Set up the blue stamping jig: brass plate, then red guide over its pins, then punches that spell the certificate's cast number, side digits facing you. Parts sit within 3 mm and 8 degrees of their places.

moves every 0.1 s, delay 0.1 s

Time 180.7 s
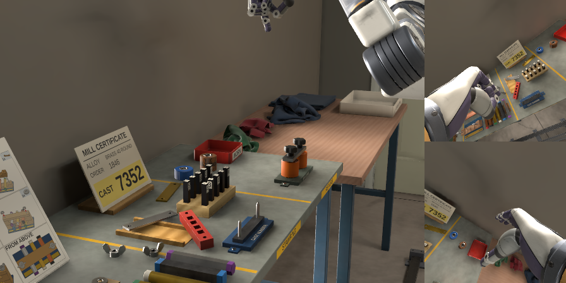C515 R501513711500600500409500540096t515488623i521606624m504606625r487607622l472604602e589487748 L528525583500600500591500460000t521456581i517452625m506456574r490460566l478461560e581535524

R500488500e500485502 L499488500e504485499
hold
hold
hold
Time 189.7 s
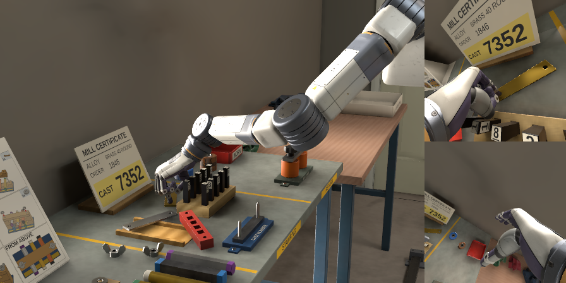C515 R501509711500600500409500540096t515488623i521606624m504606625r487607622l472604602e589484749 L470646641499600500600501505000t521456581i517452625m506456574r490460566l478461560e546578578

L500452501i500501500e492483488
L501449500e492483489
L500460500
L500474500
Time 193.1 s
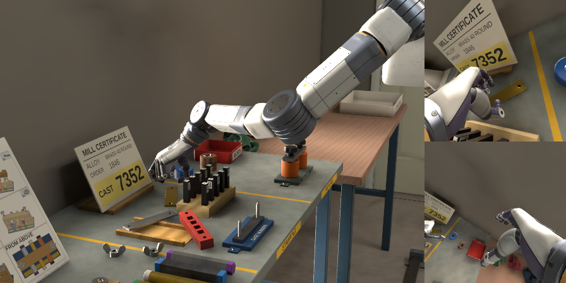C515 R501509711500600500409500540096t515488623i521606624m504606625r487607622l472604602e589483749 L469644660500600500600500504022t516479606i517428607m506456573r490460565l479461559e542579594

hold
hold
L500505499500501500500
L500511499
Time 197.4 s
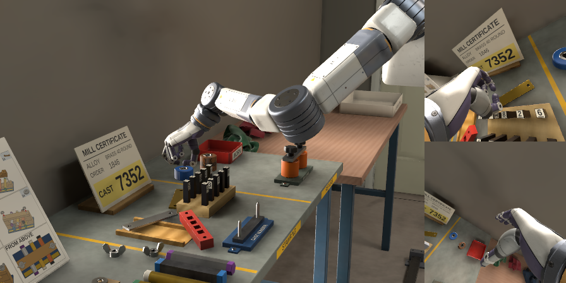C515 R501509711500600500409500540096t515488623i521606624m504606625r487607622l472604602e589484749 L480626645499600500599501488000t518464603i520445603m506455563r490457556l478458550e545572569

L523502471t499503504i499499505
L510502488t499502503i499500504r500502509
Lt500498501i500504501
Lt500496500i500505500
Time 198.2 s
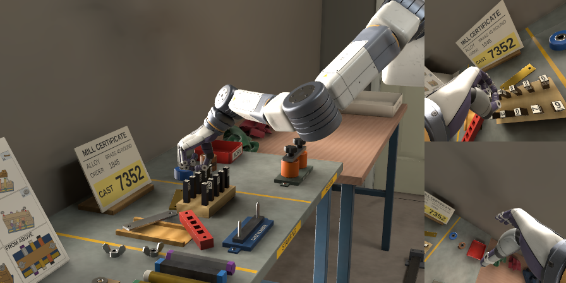C515 R501509711500600500409500540096t515488623i521606624m504606625r487607622l472604602e589484749 L486627638500600500599500484000t517461606i519448608m506456574r490460566l479461559e549569560

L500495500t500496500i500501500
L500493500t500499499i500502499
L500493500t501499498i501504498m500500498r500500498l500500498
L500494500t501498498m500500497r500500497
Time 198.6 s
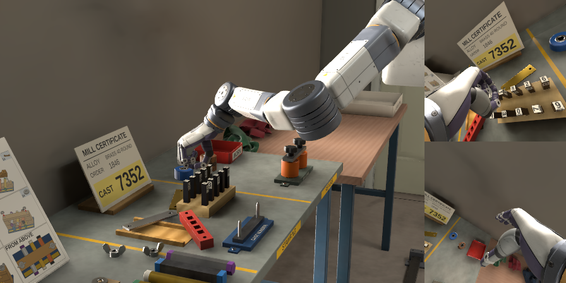C515 R501509711500600500409500540096t515488623i521606624m504606625r487607622l472604602e589484749 L486625638500600500599500484000t517460606i519448608m506456573r490460566l479461559e549568559

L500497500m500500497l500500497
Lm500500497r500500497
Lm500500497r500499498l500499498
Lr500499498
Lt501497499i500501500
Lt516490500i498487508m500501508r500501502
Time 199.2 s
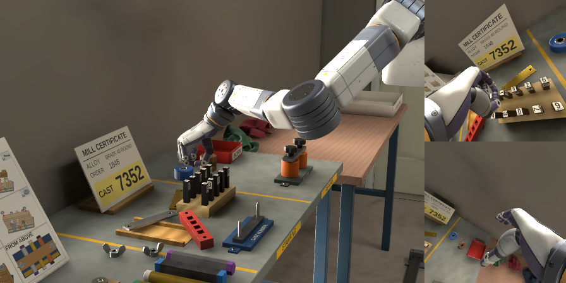C515 R501509711500600500409500540096t515488623i521606624m504606625r487607622l472604602e589484749 L486624638500600500599500484000t518460606i520449608m506456568r490459561l478460556e549568559

Lt535478497i497456513m498489539r500502520l501502509
Lt543463486i504422498m497444557r496476552l497493534
Lt531455475i505427486m498398531r491423551l487457548
Lt507454469i509449476m500404500r492394515l477422524
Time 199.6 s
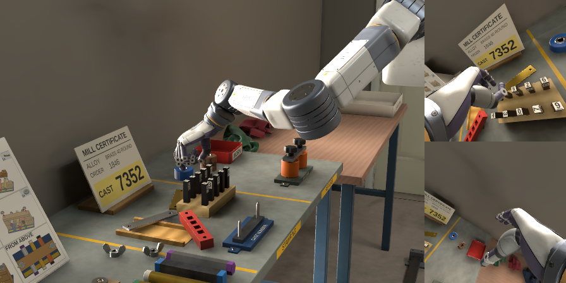C515 R501509711500600500409500540096t515488623i521606624m504606625r487607622l472604602e589484749 L486624638500600500599500484009t557435601i518391619m503431620r489455598l480460577e549568559

Lt496469476i506479484l483425498
Lt493485487i503498498m501484488r501471485l493464489
Lt496501502i497518515m500505504r501500499l501492494
Lt495517511i491548528m499553518r501530515l502510507
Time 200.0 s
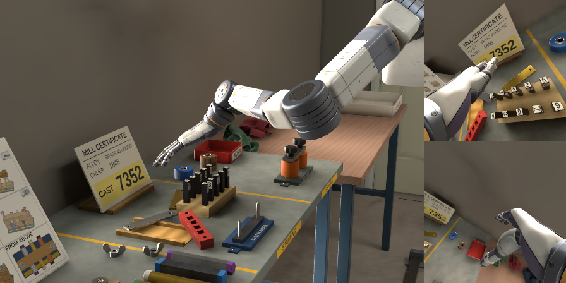C515 R501509711500600500409500540096t515488623i521606624m504606625r487607622l472604602e589484749 L486624638500600500599500484027t560398573i526358599m504352608r482359602l459384591e549568559

Lt487532515i491575524m500594496r504575507l508545510
Lt475543508i496574511m502591464r507593470l516572486
Lt469543496i500547500m503553450r506569453l515563465
Lt477530495i500519497r503526455l514531458
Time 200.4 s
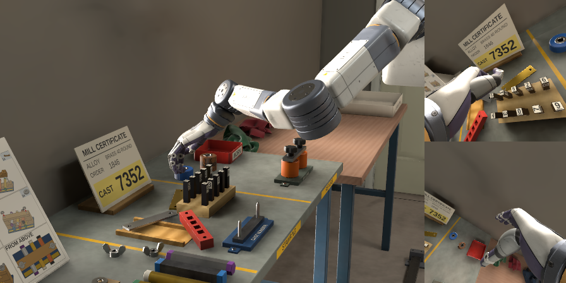C515 R501509711500600500409500540096t515488623i521606624m504606625r487607622l472604602e589484749 L486624638500600500599500484000t546425587i516428629m504441609r487434612l464430602e549568559

Lt488515496i500505499l506506479
Lt495503499i500503499m500500496r500500492l502501493
L500499501t497503498i501505499m500500498l501500497
L499496503l500500497
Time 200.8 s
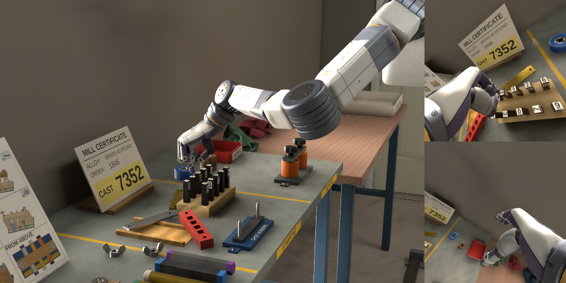C515 R501509711500600500409500540096t515488623i521606624m504606625r487607622l472604602e589484749 L486624638500600500599500484000t523453582i517448626m506456575r490460568l478462563e549568559

L497494509
L493497519500499500500
L490504530500498500500
L487512538500497500500
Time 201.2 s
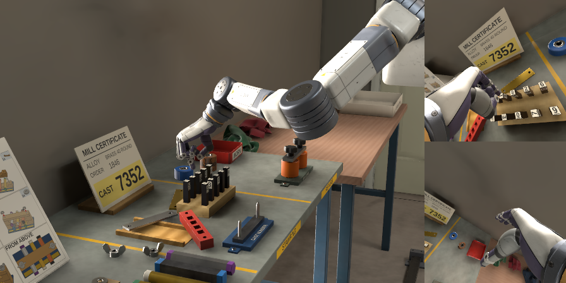C515 R501509711500600500409500540096t515488623i521606624m504606625r487607622l472604602e589484749 L485622641500600500599500485000t521456580i517452625m506456574r490460566l478462560e547569563

L485518543500496500500
L485523544500496500500
L487525540500496501500
L490529532500497501500
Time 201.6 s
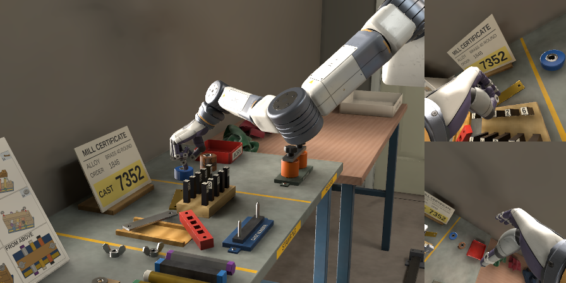C515 R501509711500600500409500540096t515488623i521606624m504606625r487607622l472604602e589484749 L479630660501600500599499490000t521456580i517452625m506456574r490460566l478462560e543578585

L492529523500498501500e499508531
L496523511
L498515504
L500508500
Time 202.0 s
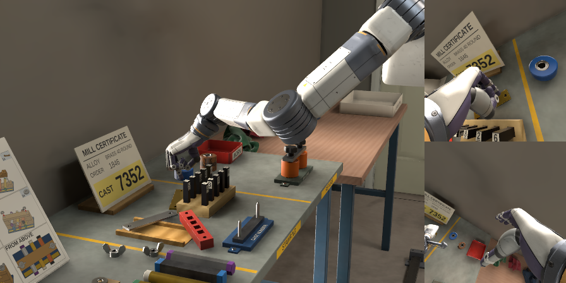C515 R501509711500600500409500540096t515488623i521606624m504606625r487607622l472604602e589483749 L476640668500600500600500492000t521456580i517452625m506456574r490460566l478462560e543580594

hold
hold
hold
L501506499500499500500
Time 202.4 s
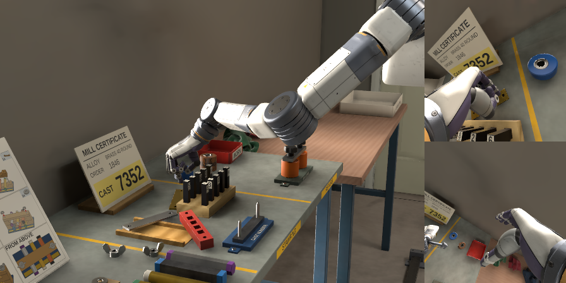C515 R501509711500600500409500540096t515488623i521606624m504606625r487607622l472604602e589483749 L476641668500600500600500492000t521456580i517452625m506456574r490460566l478462560e543580594

L501512499
L501515499
L500513500
L500510500
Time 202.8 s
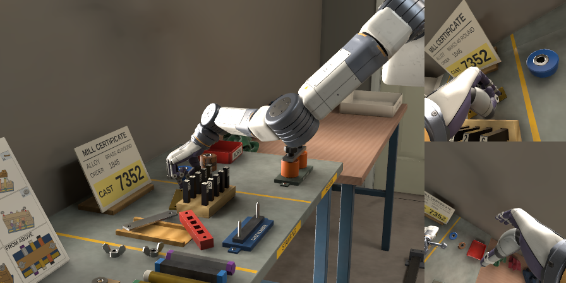C515 R501509711500600500409500540096t515488623i521606624m504606625r487607622l472604602e589483749 L476647667500600500600500493000t521456580i517452625m506456574r490460566l478462560e544582595

L500507501
L501506501i500501500
L502505503
L502505508i499499500
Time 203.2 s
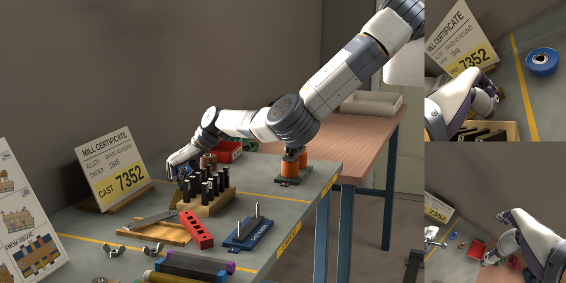C515 R501508711500600500409500540096t515488623i521606624m504606625r487607622l472604602e589483749 L476647668499600500600501493000t521456580i518454624m506456574r490460566l478462560e544582596

L501503513
L501502515
L500502515500498500500i499497501
L498502516500496500500i499494502
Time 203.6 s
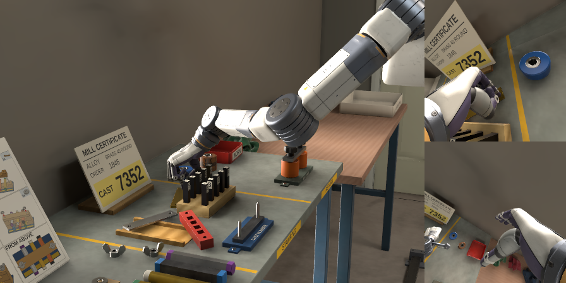C515 R501509711500600500409500540096t515488623i521606624m504606625r487607622l472604602e589483749 L477648673500600500600500494000t521457580i518456623m506456574r490460566l478462560e544583601

L497502516500494500500
L495502515500494500500i499496501
L494503514500493500500i499495501
L493503514500492500500
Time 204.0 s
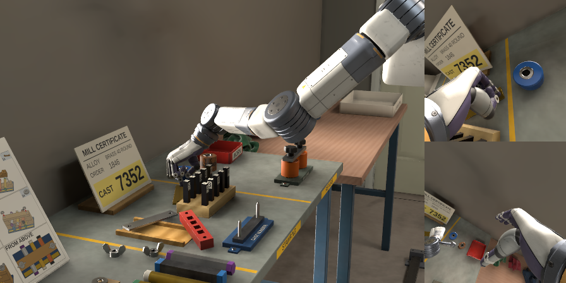C515 R501509711500600500409500540096t515488623i521606624m504606625r487607622l472604602e589483749 L475648678499600500600501501000t521456580i518455623m506456574r490460566l478462560e544583608

L494502513500492500500i499495502
L495502510
L496502506i499494502
L498500503i499493502
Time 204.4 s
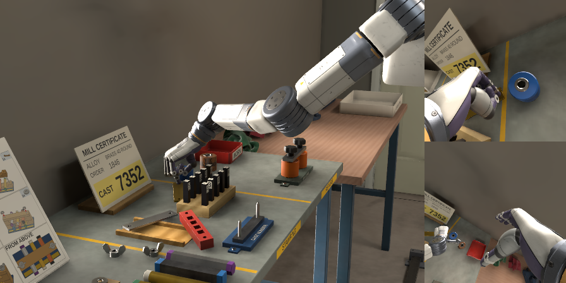C515 R501509711500600500409500540096t515488623i521606624m504606625r487607622l472604602e589483749 L473648683499600500600501509000t521456580i518454624m506456574r490460566l478462560e544581617

L500495501
L500486500i499494502e494495494
L499477499i499497501
L499468500i500501500
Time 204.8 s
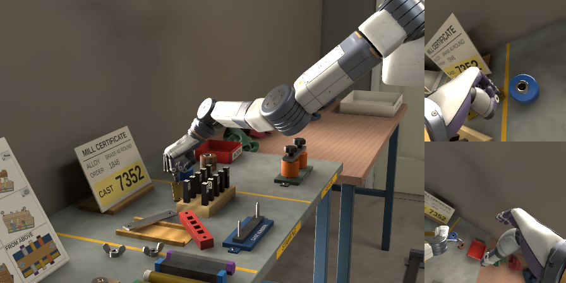C515 R501509711500600500409500540096t515488623i521606624m504606625r487607622l472604602e589484749 L473644683499600500600501509000t521456580i517449625m506456574r490460566l478462560e543581616

L500466500
L500473500i501503499
L500482500
Li500501500
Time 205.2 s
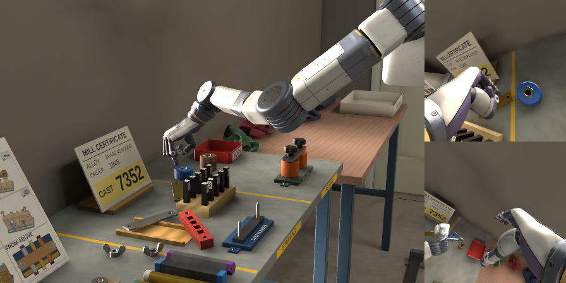C515 R501509711500600500409500540096t515488623i521606624m504606625r487607622l472604602e589484749 L473633683499600500600501510000t521456580i517452625m506456574r490460566l478462560e540578613

L500497501
L500500500
hold
hold
Lt500499502i500496501
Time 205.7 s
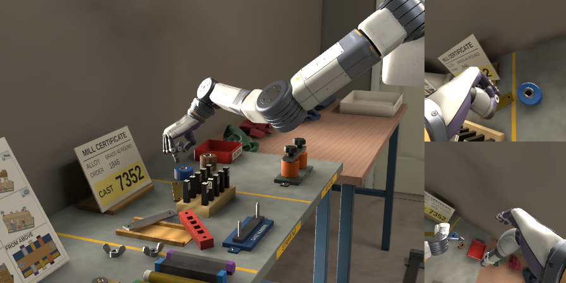C515 R501509711500600500409500540096t515488623i521606624m504606625r487607622l472604602e589484749 L473631683499600500600501509000t521456580i517453624m506456574r490460566l478462560e540578613

Lt499501516i498482504
Lt497517537i497463504
Lt493546542i497451501l501499500
Lt495551528i499456496
hold
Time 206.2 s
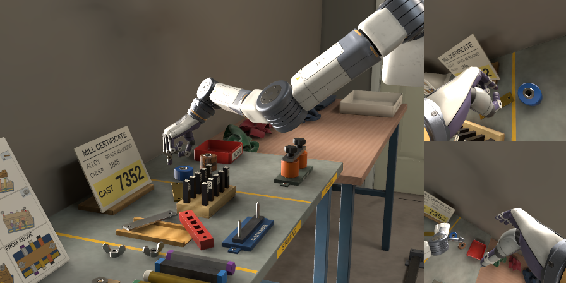C515 R501509711500600500409500540096t515488623i521606624m504606625r487607622l472604602e589484749 L473631683499600500600501509015t518470616i515423629m506456574r490460566l478462560e540578613

Lt500519497
Lt500508498
hold
Lt500494501i500504501
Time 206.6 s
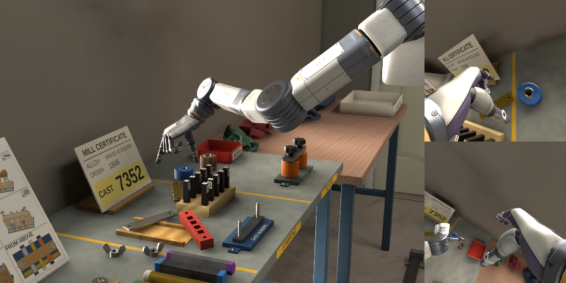C515 R501509711500600500409500540096t515488623i521606624m504606625r487607622l472604602e589484749 L473631683499600500600501509068t515510624i515397625m506456574r490460566l478461560e540578613

L500501499t500489501i500512501
L500502497t500487501i500512501
L500503493t500490497
L501505490t500490492i500507491
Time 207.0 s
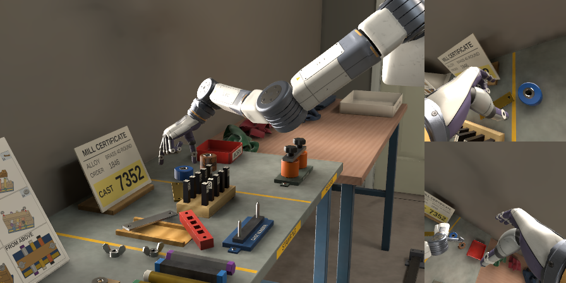C515 R501509711500600500409500540096t515488623i521606624m504606625r487607622l472604602e589484749 L473632682499600500600501509052t515500625i515409626m506456574r490460566l478461560e540578612

L501507486500499499500t500488484i500509486
L501510483t501489485i501510483
L501512480500499500500t500494492i501507492
L502513479500499500500t499496498i500503499m500500499l501500499
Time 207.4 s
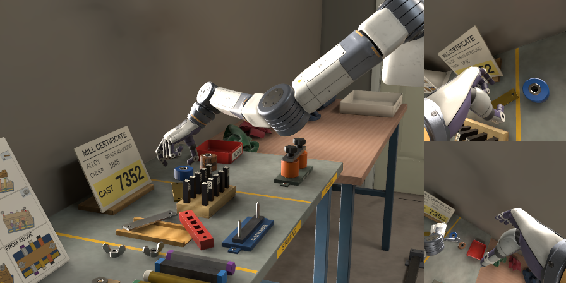C515 R501509711500600500409500540096t515488623i521606624m504606625r487607622l472604602e589484749 L473635676500600500599500510032t516485609i516421611m506456574r490460566l478461560e541580606

L502514481t500499498i500502498m500500501l501500500
L501515485t500499500i500501499m500501500
L501515492t501495499i501505497m500500498r500499498l500500498
L500513496500499500500t500499499i500500499m500500499r500500501l500501500
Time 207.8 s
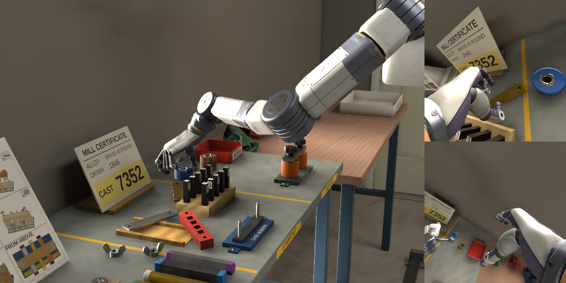C515 R501509711500600500409500540096t515488623i521606624m504606625r487607622l472604602e589484749 L474641669500600500599500511028t516483608i516424609m506457574r490460566l479461560e543582602

L500509499t500499499i500500499r501500500l500500499e500500501
L500506500t500501498i500499499m500500502r500500501l500500501
L500503500t500500499
Lm500500501
